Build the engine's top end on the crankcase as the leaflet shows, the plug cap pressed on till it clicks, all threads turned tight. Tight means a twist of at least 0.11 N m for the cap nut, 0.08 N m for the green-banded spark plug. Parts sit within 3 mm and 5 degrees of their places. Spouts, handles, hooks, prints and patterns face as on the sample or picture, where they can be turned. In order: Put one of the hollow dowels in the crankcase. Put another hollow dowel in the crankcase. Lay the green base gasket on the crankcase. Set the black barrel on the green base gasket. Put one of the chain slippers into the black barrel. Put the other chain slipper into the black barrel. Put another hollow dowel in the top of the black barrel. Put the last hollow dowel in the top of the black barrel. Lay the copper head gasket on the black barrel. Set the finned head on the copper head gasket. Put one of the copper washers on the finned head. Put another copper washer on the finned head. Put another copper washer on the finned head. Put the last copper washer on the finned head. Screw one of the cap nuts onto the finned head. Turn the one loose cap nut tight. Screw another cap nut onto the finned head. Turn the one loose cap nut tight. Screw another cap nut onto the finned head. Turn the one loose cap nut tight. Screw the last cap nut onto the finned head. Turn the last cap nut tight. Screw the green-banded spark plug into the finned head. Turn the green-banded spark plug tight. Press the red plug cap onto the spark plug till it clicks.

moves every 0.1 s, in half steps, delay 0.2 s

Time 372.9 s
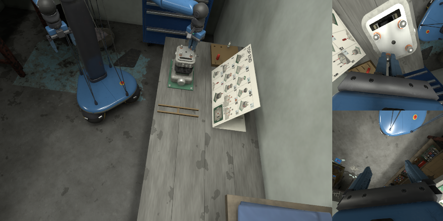C558 R379709480506599492579500561094e330661550 L556705486500600500433500574013e493651536

L500498500500616500500
L500498500500614500500
L499498502500614500500
L499498502500616500500
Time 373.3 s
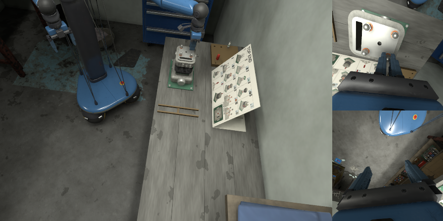C558 R379709480506599492579500561094e330661550 L556705486500600500514500599013e493651536

L499498502500614500500
L499498502500614500500
L499498502500614500500
L499498502500614500500
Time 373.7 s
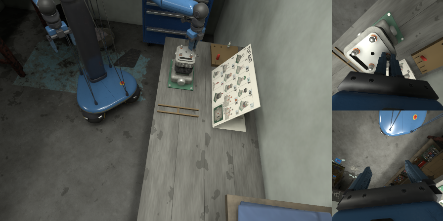C558 R379709480506599492579500561094e330661550 L556705486500600500585500553013e493651536

L499498502500614500500
L499498502500616500500
L499498502500616500500
L499498502498614499500
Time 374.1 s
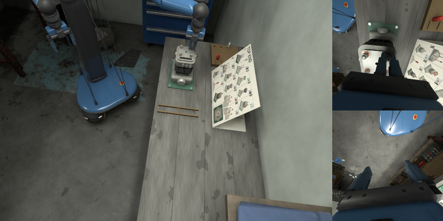C558 R379709480506599492579500561094e330661550 L556705486500600500595500469013e493651536

L502498501498614499500
L502498501500614500500
L502498501501614498500
L502498501499616497500
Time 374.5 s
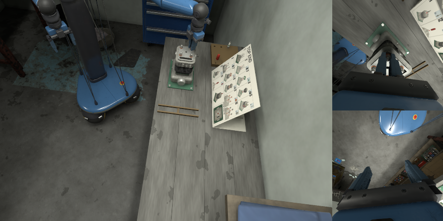C558 R379709480506599492579500561094e330661550 L556705486500600500538500407013e493651536

L502498501500608500500
L500498500500568500500
L500498500500526500500
hold
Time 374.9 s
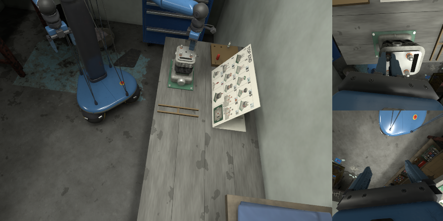C558 R379709480506599492579500561094e330661550 L556705486500600500461500408014e493651536

L499498502
L499498502500502500510
L499498502500502500508
hold
hold
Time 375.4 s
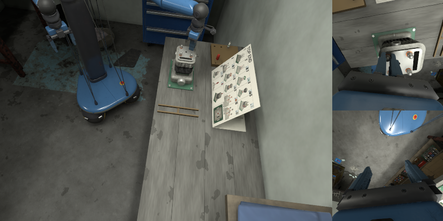C558 R379709480506599492579500561094e330661550 L556705486500600500457500410014e493651536

hold
hold
hold
hold
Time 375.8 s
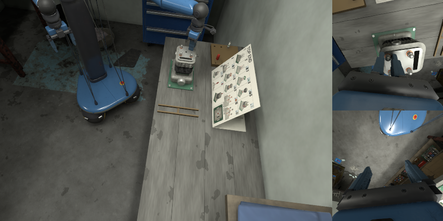C558 R379709480506599492579500561094e330661550 L556705486500600500456500410022e493651536

hold
L499474502498500499503
L502452508498496499500
L510464540497478501500
L514494571496460503500
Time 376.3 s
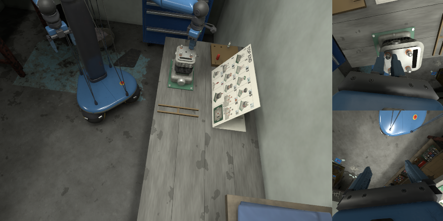C558 R379709480506599492579500561094e330661550 L556701487500600499456499410022e493652536

L507538576499454502500
L497574564502454501500
L484594543502456501500
L476596523503460499500
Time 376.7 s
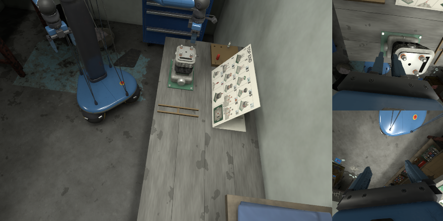C558 R379709480506599492579500561094e330661550 L558704500500600498484498401025e492656543

L476582510503466499500
L482560504503474499500
L490532502
L497510501500496500500
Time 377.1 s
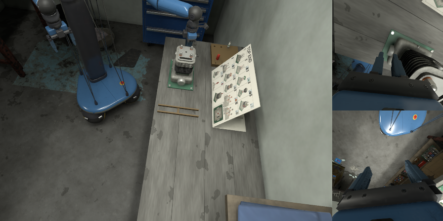C558 R379709480506599492579500561094e330661550 L554723505500600500513500401025e486661548

hold
hold
hold
hold
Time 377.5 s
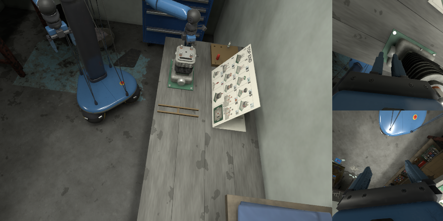C558 R379709480506599492579500561094e330661550 L553726505500600500517500401025e485662548

hold
L501498498
hold
hold
hold
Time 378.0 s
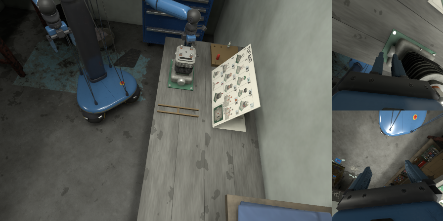C558 R379709480506599492579500561094e330661550 L553726505500600500517500401025e485662548

B501501501
B505504503
B511508507
B516512511
B521516514
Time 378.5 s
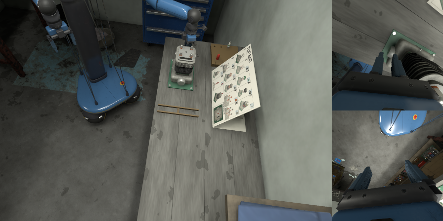C558 R379709480506599492579500561094e331661550 L554725506500600500517500401025e487662548

B526520516
B530523519
B532525522
B534527524
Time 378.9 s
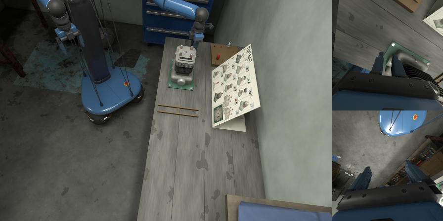C558 R394709477507599492576500565094e342660544 L567726509500600500521500402025e498662549

B536529524
B537529525
B538529525
B538529525
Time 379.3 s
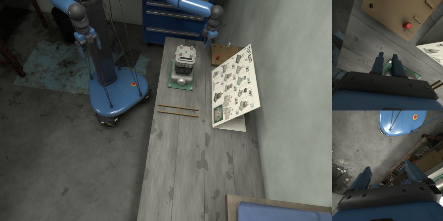C558 R418709472507599493572500570094e362661537 L588726518500600500528500404025e517662552

B536529524
B533527523
B531524521
B528521519
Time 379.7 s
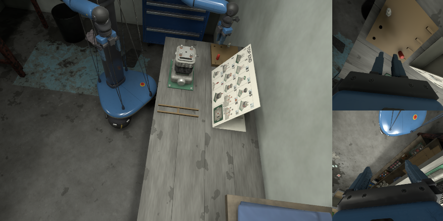C558 R446710470508599493566500575094e384661530 L612726528500600500535500406025e537662557

B523518516
B518514513
L496496500 B514510509
B509507506
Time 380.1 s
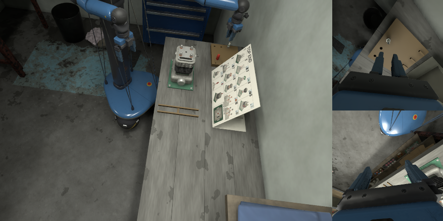C558 R466709470508599494561500579094e401661526 L629726538500600500541500409025e552662562

hold
hold
hold
hold
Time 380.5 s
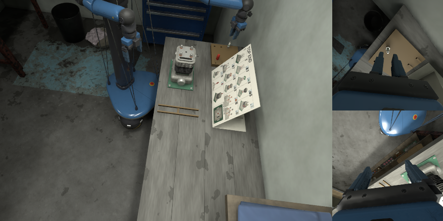C558 R473710470508600494560500580094e407661524 L634726541500600500542500409025e557662564

hold
hold
hold
hold
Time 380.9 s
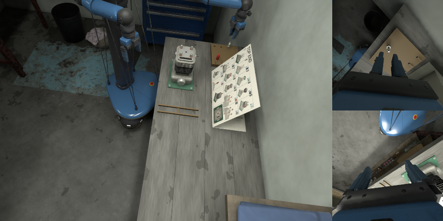C558 R472709470508599494560500580094e407661525 L633725541500600500542500409025e557662564

hold
hold
L498506499
L499516497
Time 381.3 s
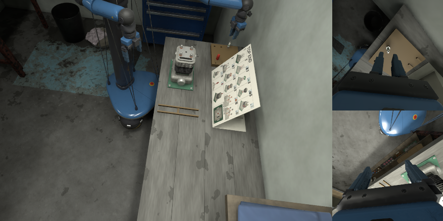C558 R473709470508599494560500580094e407661525 L634726541500600500542500409025e557662564

L500516496
L502512496
L498508499
L498504499
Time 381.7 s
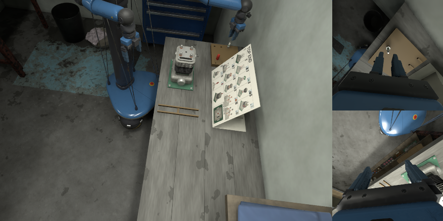C558 R472709470508599494560500580094e407661525 L633728541500600500542500409025e557662564

hold
L500500500500502500500
hold
hold
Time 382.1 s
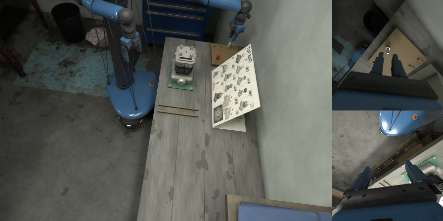C558 R472709470508599494560500580094e407661525 L633729540500600500542500409025e557661564

hold
hold
L500520500
L498542499
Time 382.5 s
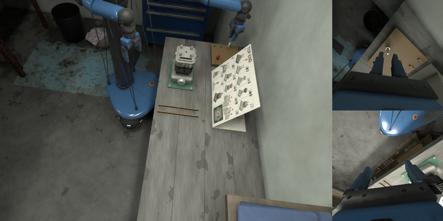C558 R472709470508599494560500580094e407661525 L633730540500600500542500409025e557661564

L498550499
L501548498
L502544501
L500538500
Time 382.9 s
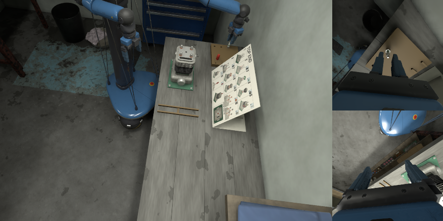C558 R472709470508599494560500580094e407661525 L633737540500600500542500409025e559660563

L500528500
L500518500
hold
hold
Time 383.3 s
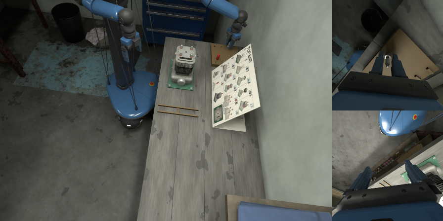C558 R472709470508599494560500580094e407661525 L633746540500600500542500409025e562658562

L500500500500498500484
hold
hold
hold
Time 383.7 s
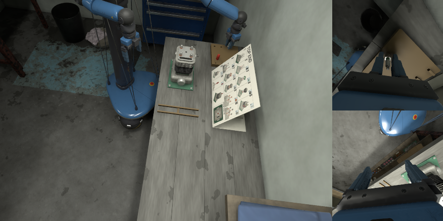C558 R472709470508599494560500580094e407661525 L633747540500600500542500409025e563657562

hold
hold
hold
L500498500500500500504
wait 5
L498476499
L496454495500496500500
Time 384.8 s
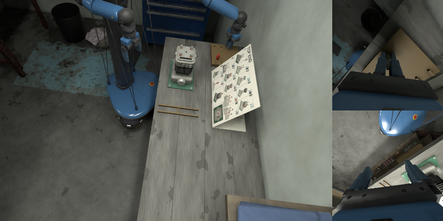C558 R472709470508599494560500580094e407661525 L633747540500600500542500409015e563657562

L483456484500476500500
L470464471500454500500
L457468457500444500500
L452470449500440500500
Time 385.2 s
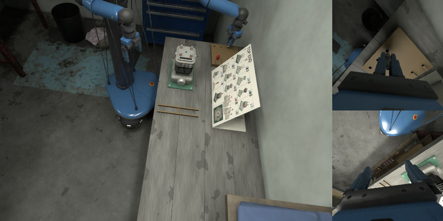C558 R472709470508599494560500580094e407661525 L632740539500600500549500413015e558661563

L447472447500440500500
L446472444499440502500
L445472441499438502500
L444470440500438500500
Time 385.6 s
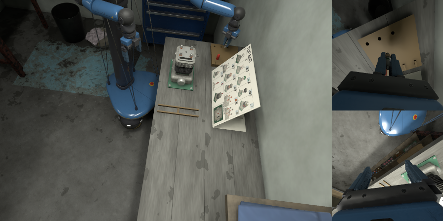C558 R472709470508599494560500580094e407661525 L621733528501600500582500443015e548666561

L441472441500438500500
L443472442499440502500
L443472442499440502500
L445470441499438502500
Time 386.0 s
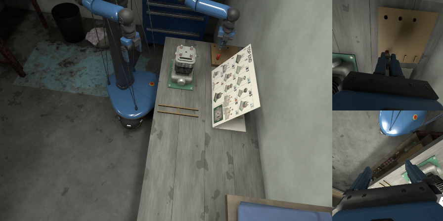C558 R472709470508599494560500580094e407661525 L609726515501600500599499486015e541668558

L447470442499438502500
L446470444500440500500
L446470444500440500500
L446472444497438501500
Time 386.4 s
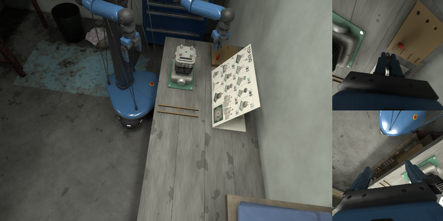C558 R472709470508599494560500580094e407661525 L596720503500600500595500532015e536669555

L446472444497438501500
L447472447500442500500
L458476455500452500500
L470484468499466502500
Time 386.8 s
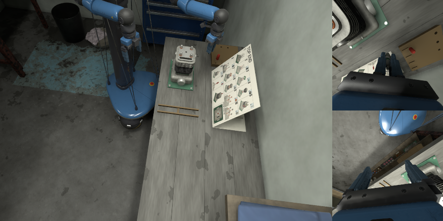C558 R472709470508599494560500580094e407661525 L584714490500600500570500571015e533669551

L483492484499482502500
hold
hold
L502498501500500500500
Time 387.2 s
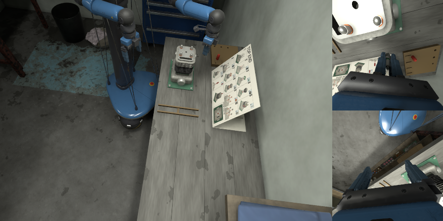C558 R472709470508599494560500580094e407661525 L577710483500600500549500587015e532668547

hold
B498499505
B490496518
B480491536
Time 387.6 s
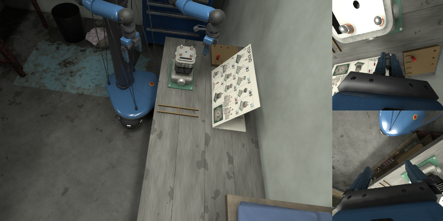C558 R472709470508599494560500580094e407661525 L577710483500600500549500587015e532668547

B472487551
B468486558
B469486557
L496498500 B473488549
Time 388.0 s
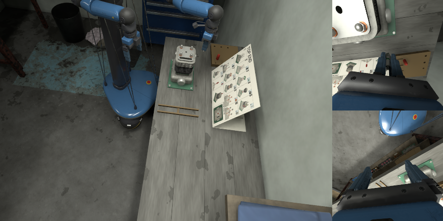C558 R473710473508600495552500586094e401661521 L576711496500600500540500592015e524668556

B482491535
B492496517
hold
hold
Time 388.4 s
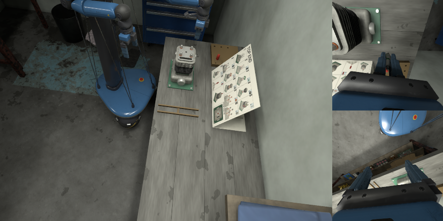C558 R468709478510599496538500592094e393660515 L567709517501600500526500597015e508668568

hold
hold
hold
hold
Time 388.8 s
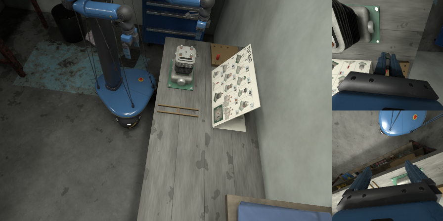C558 R471710478509600496538500593094e393661514 L569710517500600500525500597015e509668568

hold
hold
hold
L490490485499484502500
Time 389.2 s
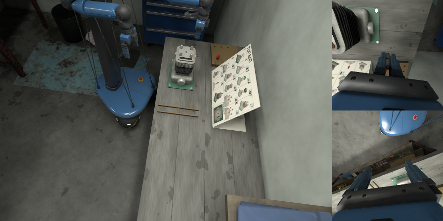C558 R470709478510599496538500593094e393661514 L568710517500600500525500597015e508668568

L474476468498468504500
L459466453496454503500
L453462443494446503500
L451464440492442502500
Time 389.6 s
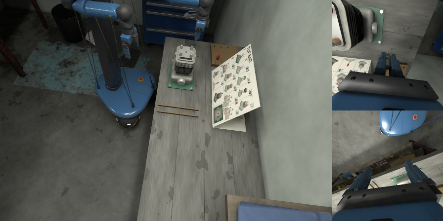C558 R471709478509599496538500593094e393661514 L566708514499600499513501599015e508667566

L453466439492442502500
L458470439494440503500
L466472436496440503500
L474478434501442503500
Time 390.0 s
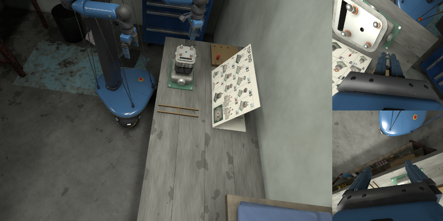C558 R470709478509599496538500593094e393661514 L555700501499600494471506596015e506666562

L482484436505448503500
L490488447506458501500
L496492461506470501500
L497498476506480501500
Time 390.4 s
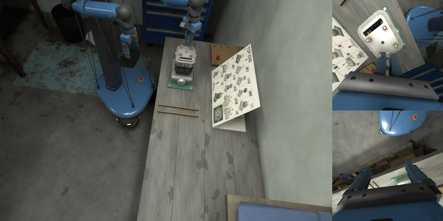C558 R470709478509599496538500593094e393661514 L549695487500600494433504574015e506662553

L499498486504486500500
L498498492503492499500
L498498495502496501500
hold
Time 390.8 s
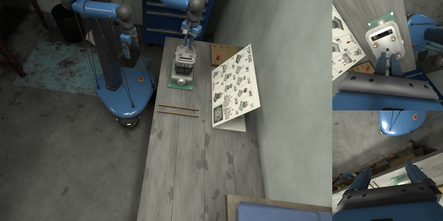C558 R470709478509599496538500593094e393661514 L548694480500600499421501561015e508658546

hold
L500500500
hold
hold
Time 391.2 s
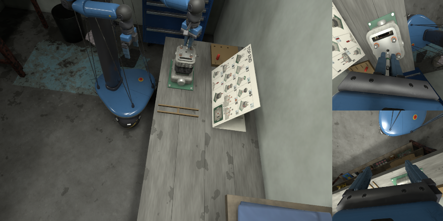C558 R470709478509599496538500593094e393661514 L548694479500600500420500560015e508657545

hold
hold
L499500502
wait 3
L499510502
L499520502
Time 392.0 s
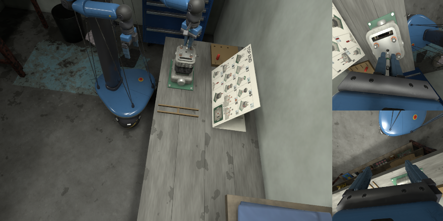C558 R470709478509599496538500593094e393661514 L548694480500600500420500560015e508658545

L499520502
L500514500
L500510500
L500506500
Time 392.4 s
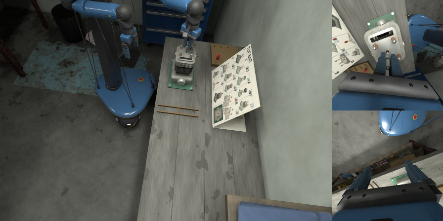C558 R470709478509599496538500593094e393661514 L548698480500600500420500560015e507658546

hold
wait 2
L500502500
L500506500
L500510500
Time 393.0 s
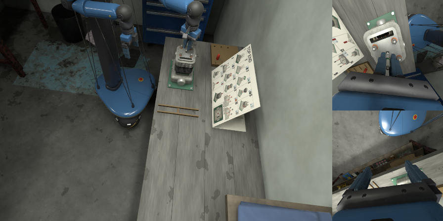C558 R470709478509599496538500593094e393661514 L548699480500600500420500560015e507658546

L500510500
L500510500
L500510500
L500510500
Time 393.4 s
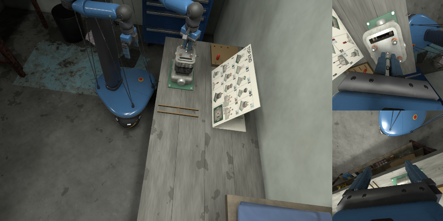C558 R470709478509599496538500593094e393661514 L548701480500600500420500560015e507659547

L500510500
L499510502
hold
L500504500
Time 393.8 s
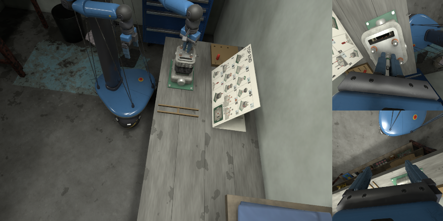C558 R470709478509599496538500593094e393661514 L548703480500600500420500560015e507659547

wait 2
L500504500500548500500
L500504500500598500500
L500504500500616500500
L500504500500618500500
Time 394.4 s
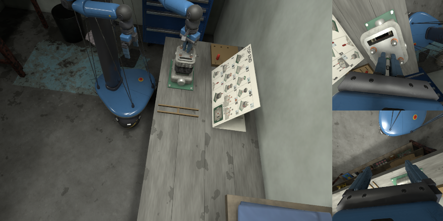C558 R470709478509599496538500593094e393661514 L548704480500600500429500571015e507659547

L500504500500618500500
L499504502500618500500
L499504502500618500500
L499504502500618500500
